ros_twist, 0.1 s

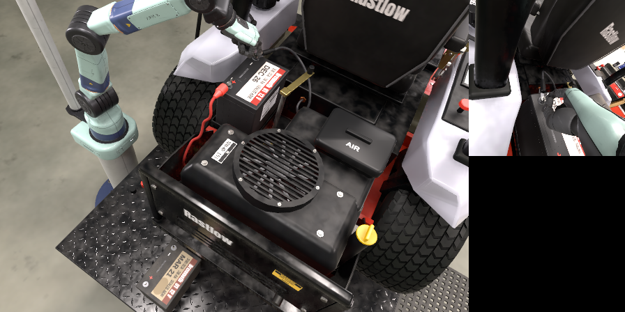R 522 176 1327, 0 -1 -100, 71 70 0, 0, tips 33 78 94, 26 105 123, 5 40 64, -10 38 59, -22 37 55. Camera 859 -480 1929, -23 50 -83, 84 54 9

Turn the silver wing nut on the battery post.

twist: {linear: {x: -0.044, y: 0.013, z: -0.001}, angular: {x: 0.00, y: 0.00, z: 0.00}}
gripper: {position: 0.000}
thumb: {thumb_x: 0.000, thumb_y: 0.000, thumb_z: 0.000}
index: {index_x: 0.000, index_y: 0.000, index_z: 0.000}
middle: {middle_x: 0.000, middle_y: 0.000, middle_z: 0.000}
ring: {ring_x: 0.000, ring_y: 0.000, ring_z: 0.000}
little: {little_x: 0.000, little_y: 0.000, little_z: 0.000}
